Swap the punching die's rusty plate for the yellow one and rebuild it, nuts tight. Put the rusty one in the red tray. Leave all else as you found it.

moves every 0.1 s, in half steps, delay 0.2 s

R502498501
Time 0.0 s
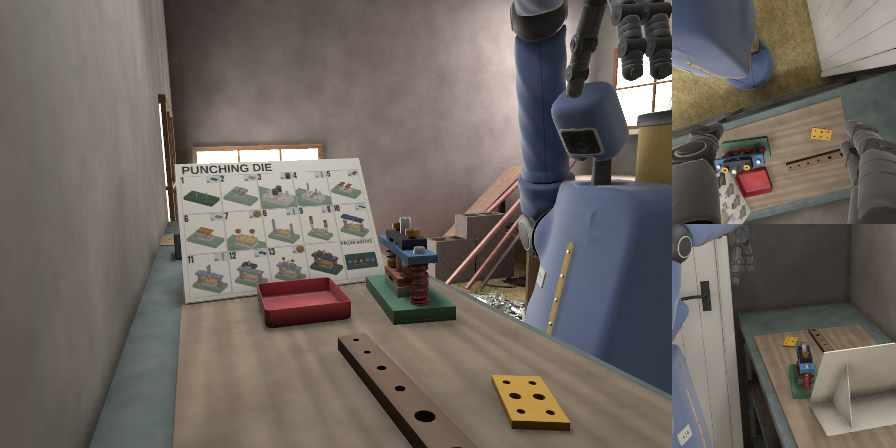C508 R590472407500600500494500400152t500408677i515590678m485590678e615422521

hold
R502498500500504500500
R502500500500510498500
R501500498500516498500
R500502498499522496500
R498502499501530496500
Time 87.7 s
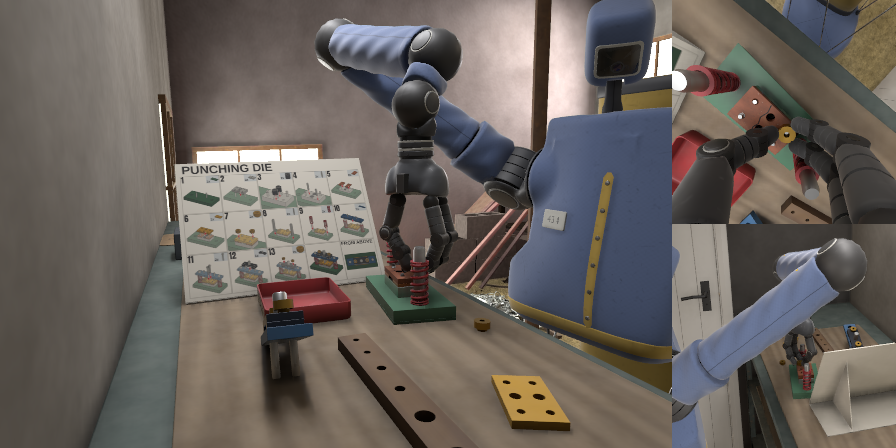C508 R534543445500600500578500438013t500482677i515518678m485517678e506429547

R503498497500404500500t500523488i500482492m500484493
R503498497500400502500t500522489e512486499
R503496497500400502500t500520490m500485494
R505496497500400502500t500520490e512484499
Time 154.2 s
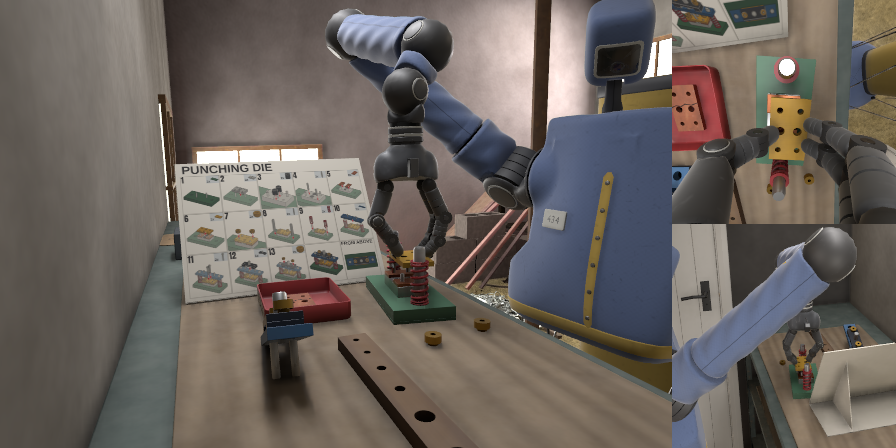C508 R530537451500600500599500515030t500482677i515534678m485534678e512421556

R498510499
R502508500500502500500
R504512499
R502512500
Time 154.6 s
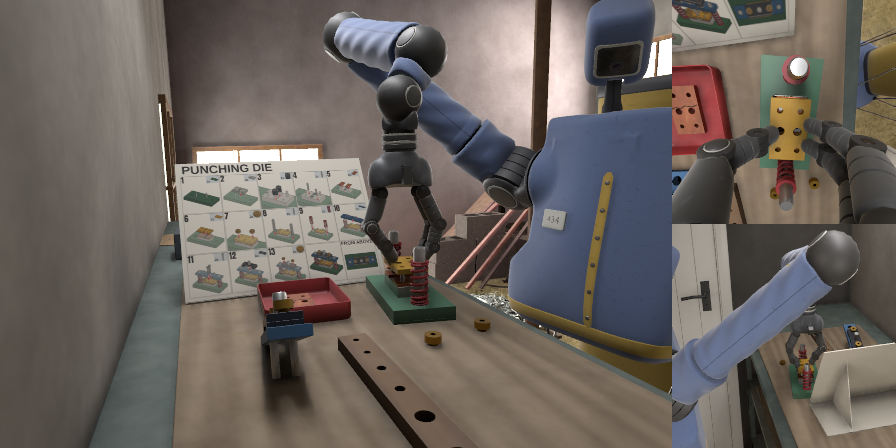C508 R528540451501600500599499514030t500482677i515534678m485534678e511423555

R502508500
R502508500
hold
hold
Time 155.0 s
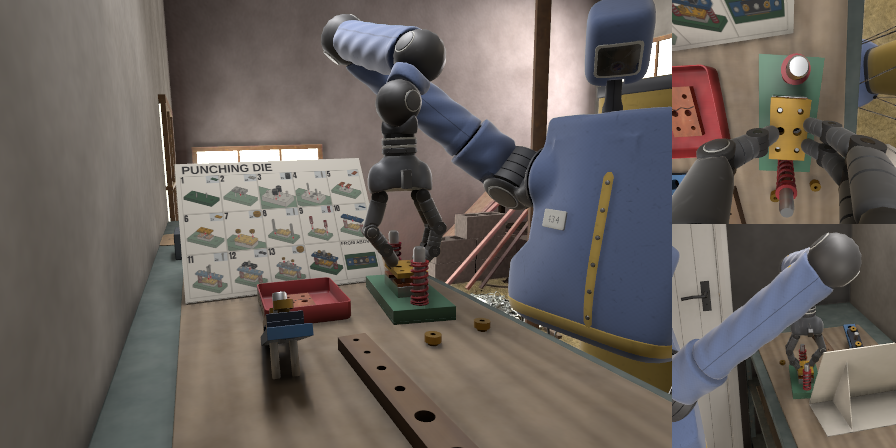C508 R528541451501600500599499514030t500482677i515534678m485534678e509424555

R503510497500504502500
R503510497500506502500
hold
R501510498502500501500
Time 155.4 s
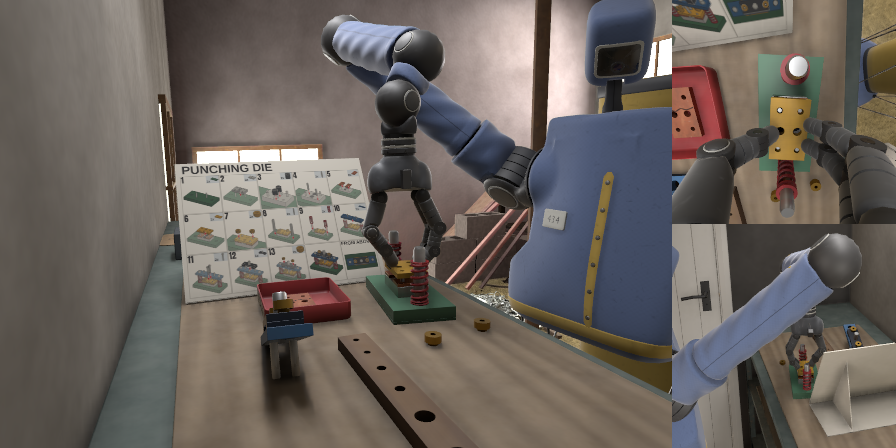C508 R528541451502600500599499512030t500482677i515534678m485534678e509425556

R501510498502494501500
R504510499501492504500
R504510499
R504502499500500502500
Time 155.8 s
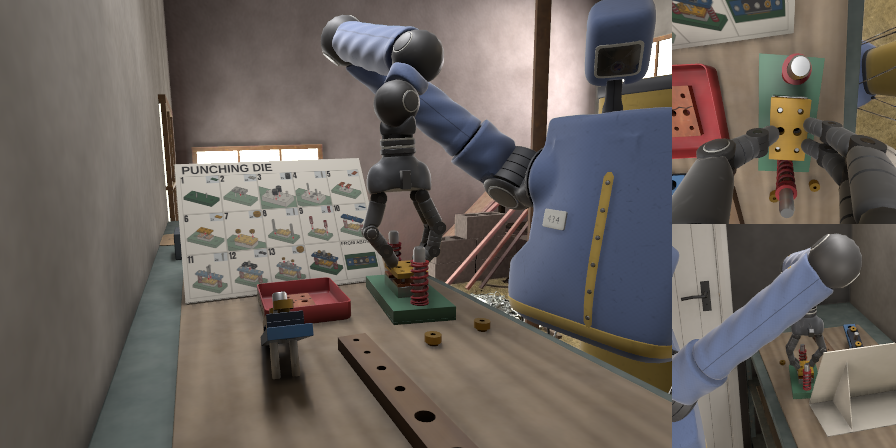C508 R528542451502600500599498515030t500482677i515535678m485535678e509425555

R502498500500504500500
Re501498504
R504496499499502502500
R504496499
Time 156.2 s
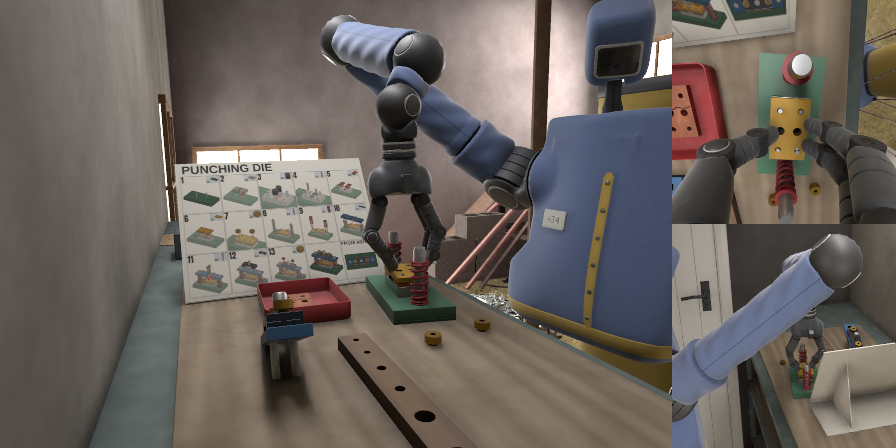C508 R528543451501600501599498515030t500482677i515535678m485534678e509425554

hold
hold
R502502500
R502508500
R502512500
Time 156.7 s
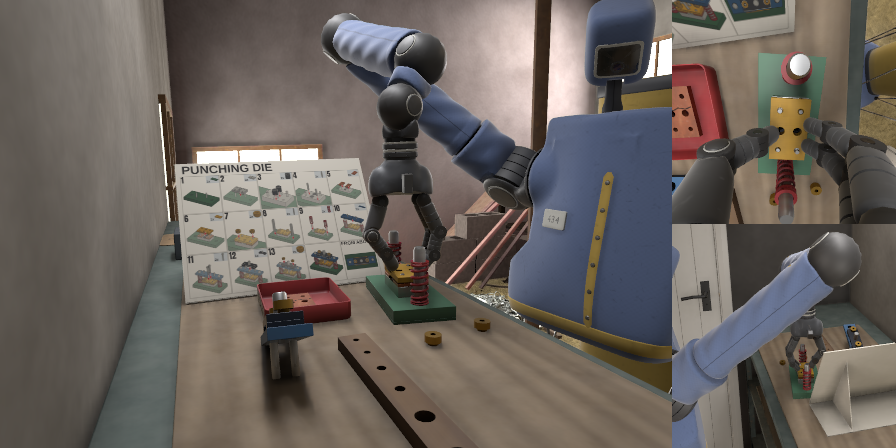C508 R528543451500600500599500514030t500482677i515535678m485534678e509424554

R502516500500500500500
R502520500
R502524500
hold
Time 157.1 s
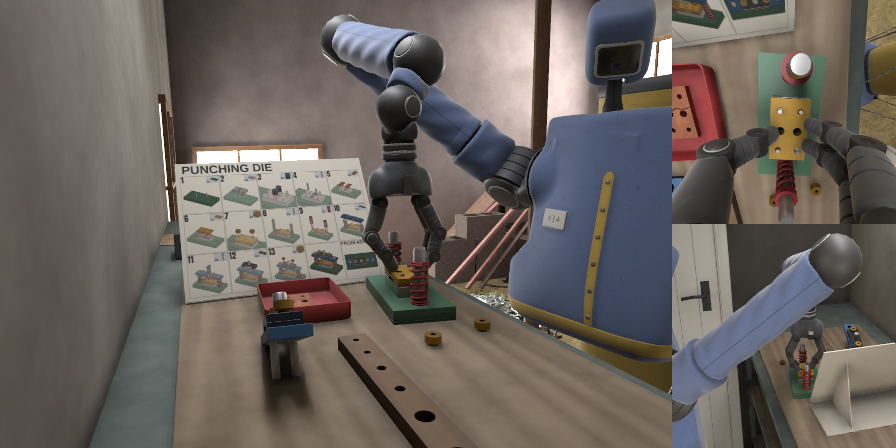C508 R528543451501600500599499514030t500482676i515535678m485534678e509425554

R502524500
hold
hold
hold
R504516499
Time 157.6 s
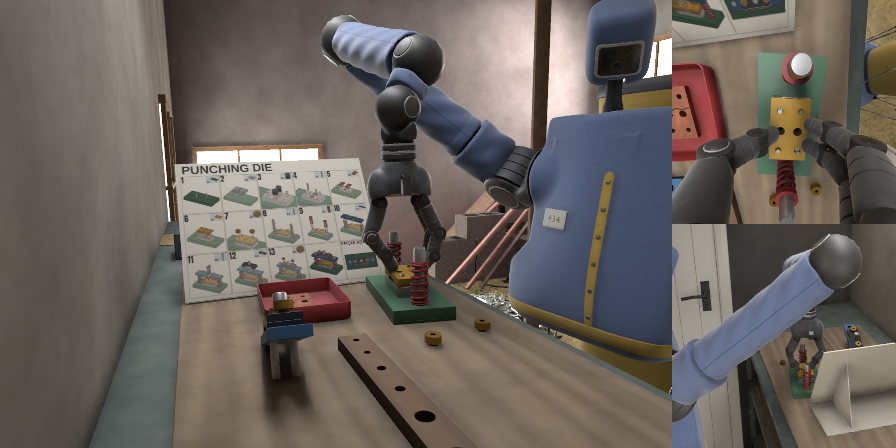C508 R528544451502600500599498514030t500482676i515535678m485535678e508425554

R504508499
R504502499
R504500499t500529485i500475492m500474492
R504498499t500518491i500481495m500481495
Rt500496498i500494498m500494498
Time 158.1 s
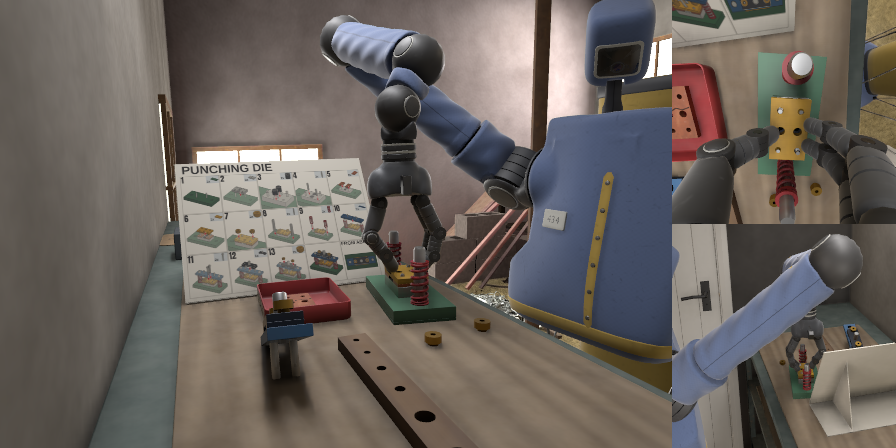C508 R528543451501600500599498514030t500482676i515535678m485535678e509425554

Rt500480500i500503500m500503500
R502498500t500477500i500505500m500505500
hold
Rt500492500i500503500
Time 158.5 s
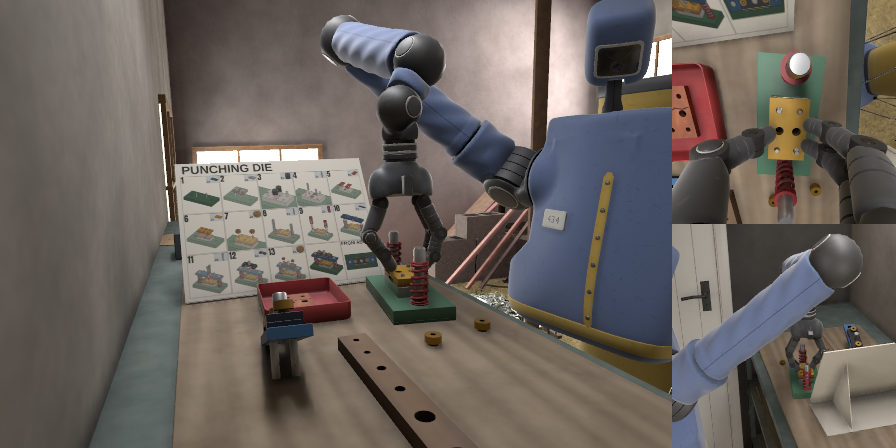C508 R528543451501600500599499514039t500473676i515534678m485534678e509425554

Rm500501500
R504494499
R504480499
R502462500t500503500i500496500m500496500e515484513
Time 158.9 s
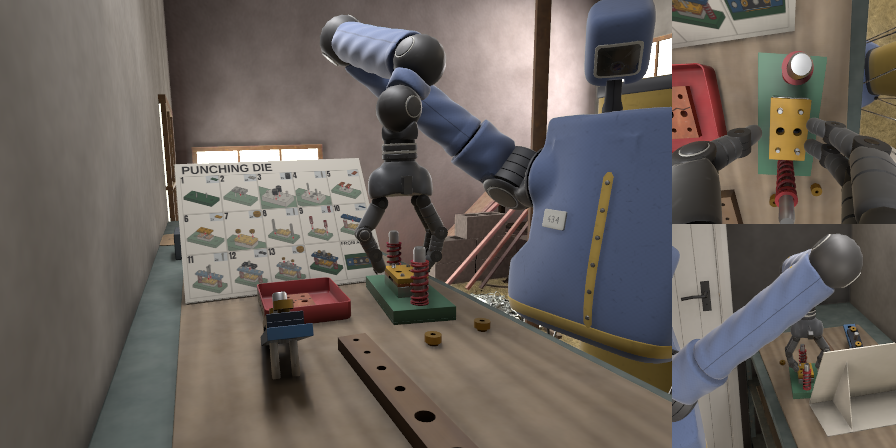C508 R528543451501600500599499514056t500460676i515538678m485538678e509425554

R502434500t500511500i500489500m500489500e527470518
R505414497500498500500e535464516
R516420480500496500500t500506499i500495499m500495499e533466498
R528442462500492500500t500501500i500498500m500498500
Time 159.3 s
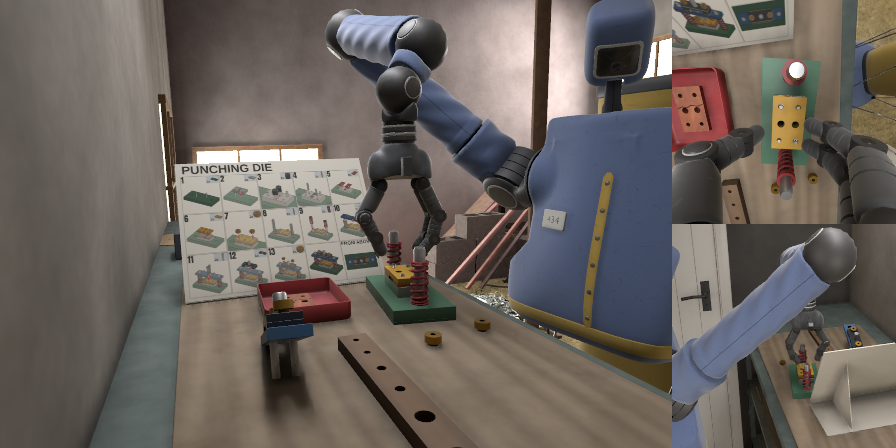C508 R528533451501600500599499514044t500465676i515533678m485533678e512421557

R545470438502488501500t500505499i500495499m500495499
R558488418502486501500t500516496i500487497m500487497e516484414
R566500408500486500500t500502500i500499500m500498500e518488403
R568500409498486500500t500509497i500492498m500492498e519492407
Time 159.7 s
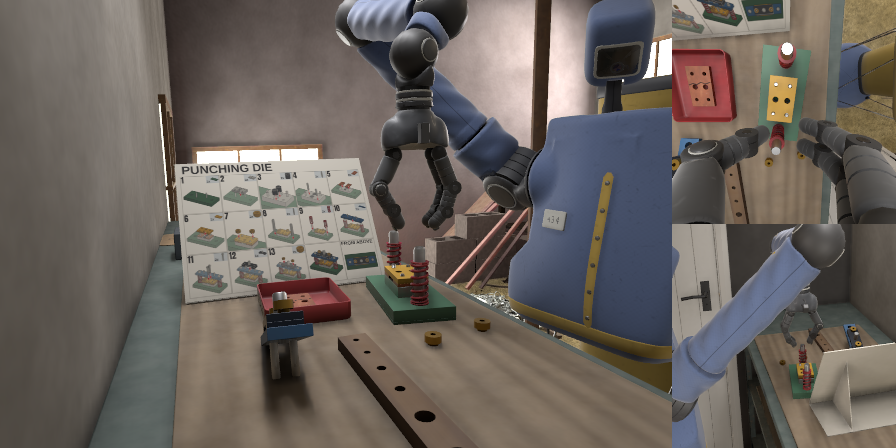C508 R535523441500600500598500521033t500471675i515527677m485527677e519414551

R564500415498486500500t500492503i500506502m500506502e518496411
R557508422498488500500e515502418
R543530440498488499500e502514434
R530554462500488498500t500497501
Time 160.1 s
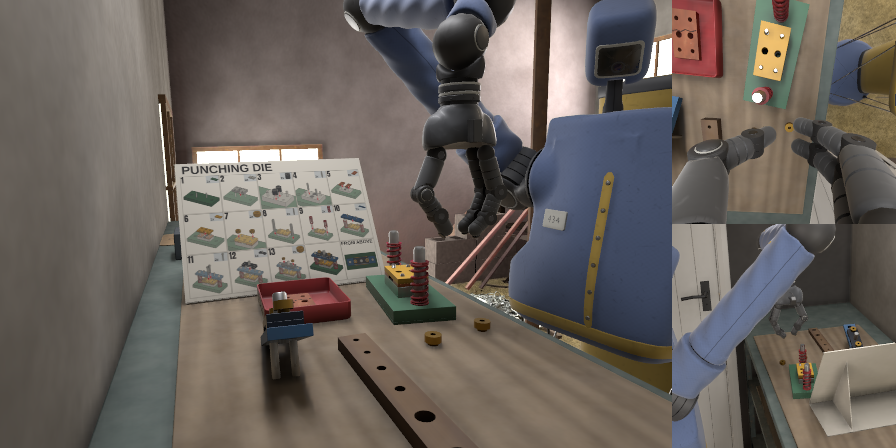C508 R547523422500600501595500531023t500476675i515523677m485522677e523411530

R515578484498488500500
R505590495498488500500
R502584500498490500500
R504568499498492500500e476534479
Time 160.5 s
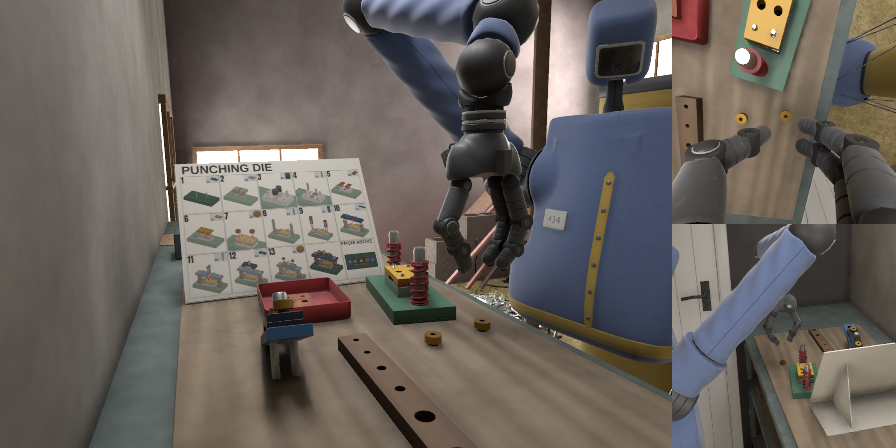C508 R552536415500600500592500539032t500471677i515527678m485527678e523415517

R504544501
R504526501
R502510500500500500500
hold
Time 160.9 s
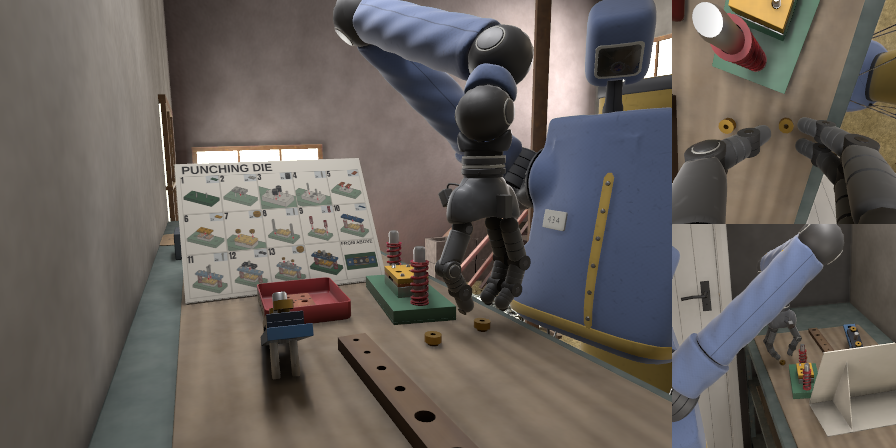C508 R553549415500600500590500543033t500471677i515527678m485527678e518422512

hold
R502498500
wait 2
R503508497
R503520497t500503500i500498500m500498500
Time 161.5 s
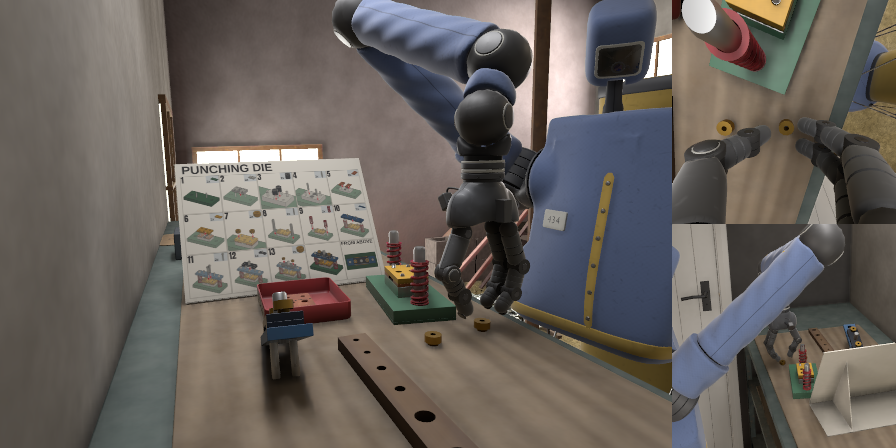C508 R552551415500600500590500543033t500471677i515527678m485527678e517423512

R503526497t500506498i500496499m500496499
R502526500t500502500i500498500m500498500
R502518500t500506498i500495499m500495499
R504512499t500498501i500501501m500501501
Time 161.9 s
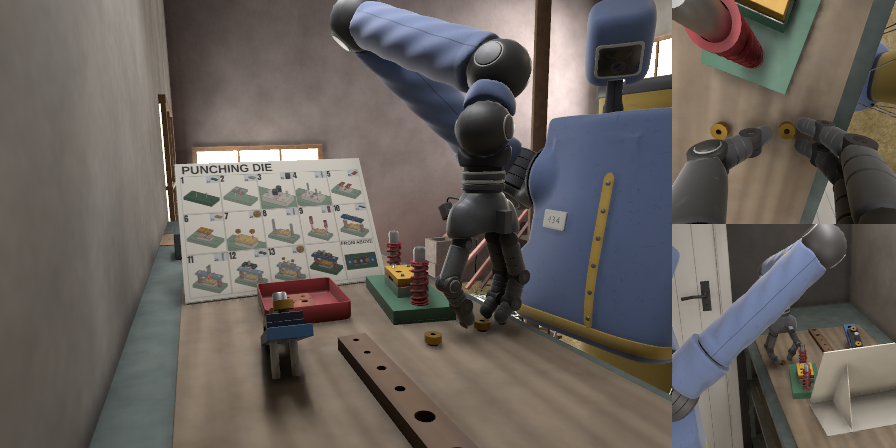C508 R552555415500600500590500543027t500475676i515525678m485525678e516426510

R504504499t500499501i500500501m500501501
Ri500502501m500502501
Rt500503501i500496501m500496501
Rt500504500
Rt500505500i500495500m500495500
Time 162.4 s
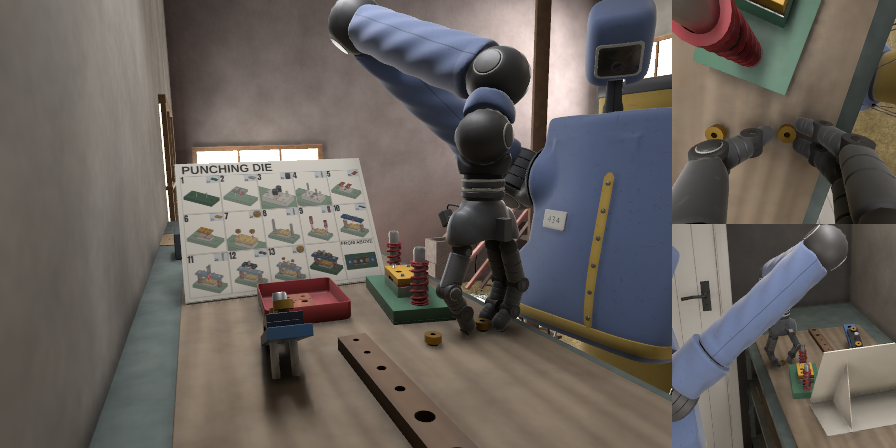C508 R552557415500600500590500543025t500476676i515523678m485523678e515427509

Rt500505500i500494500m500494500
Rt500505500i500494500m500494500
Rt500505500i500498500m500494500
Rt500499500i500500499m500494500
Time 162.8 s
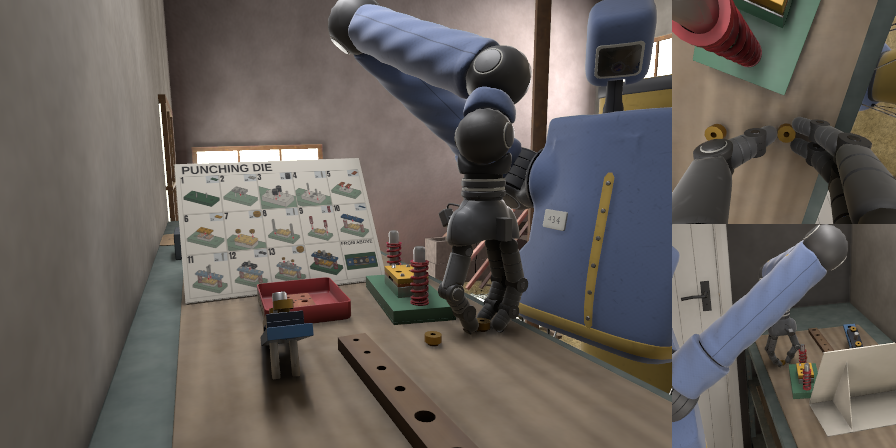C508 R553557415500600500590500543016t500480676i515519678m485519678e515427509

R502504500t500506498i500494498m500495498
Rt500517492i500485494m500487494
Rt500528486i500477491m500480490
Rt500530484i500476489m500478489
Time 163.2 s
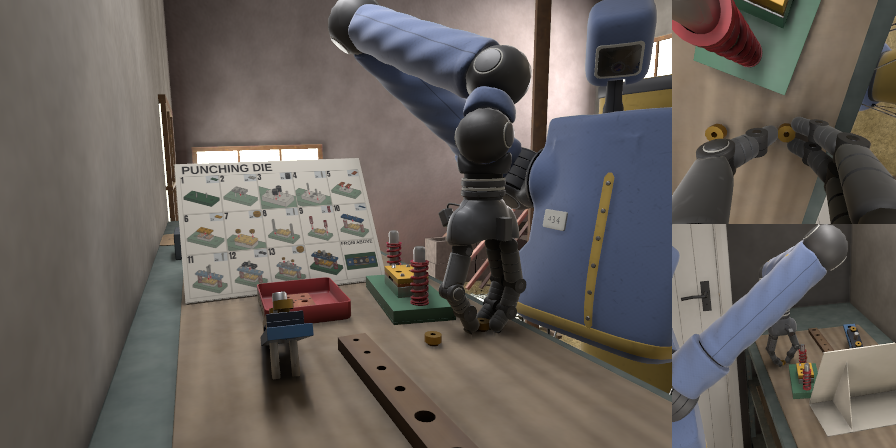C508 R553557415500600500590500543013t500481677i515518678m485515679e515427509

Ri500477490
Rm500479490
Rt500528486
hold
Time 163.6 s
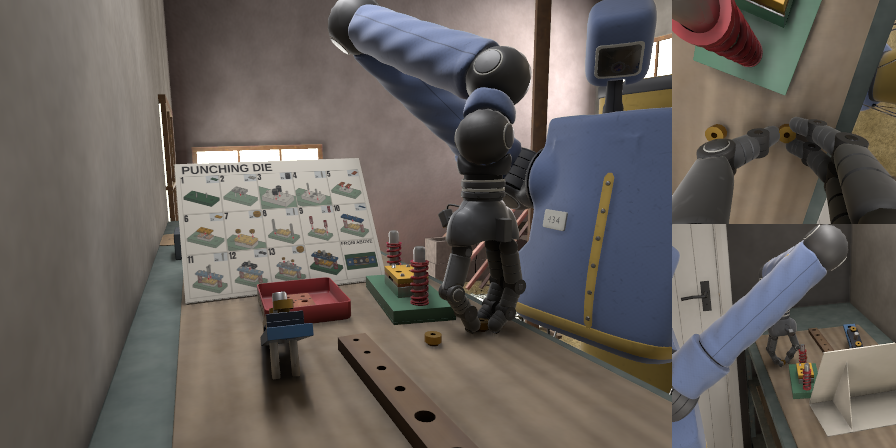C508 R552557415500600500590500543008t500484675i515516677m485513677e515427509

R502494500
R502482500e504490509
R504454499e513476519
R504424501e522462530
R502400500e529454536
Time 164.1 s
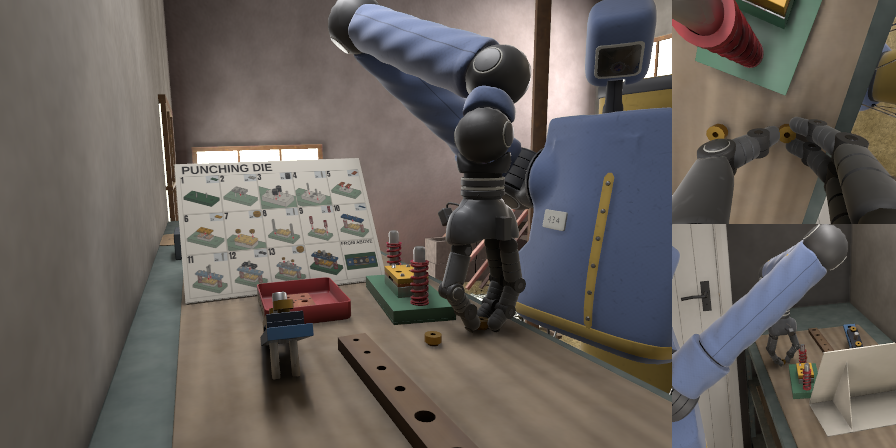C508 R552556415500600500590500543008t500484675i515516678m485513677e515426509

R502392500e534452537
R499398504e532456538
R495412512e526462539
R481438531e512474551
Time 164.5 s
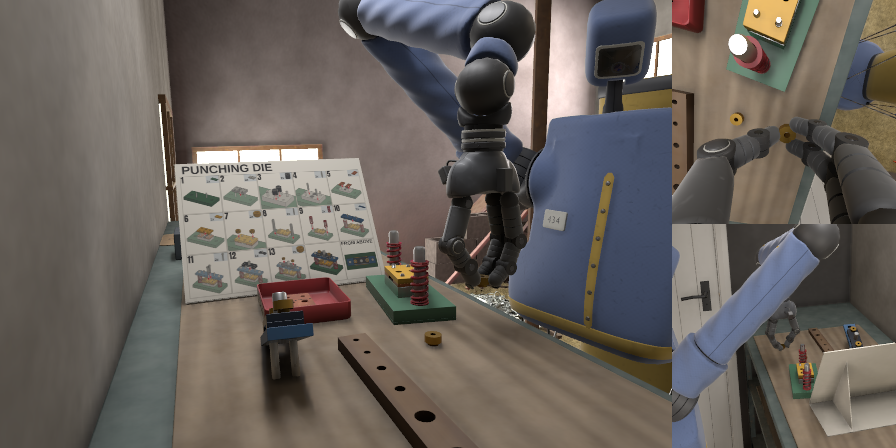C508 R552537415500600500590500543008t500484675i515516678m485513677e521417517

R462464557e494488569
R449484576e482500585
R441496588e478506594
R442498590e480508595
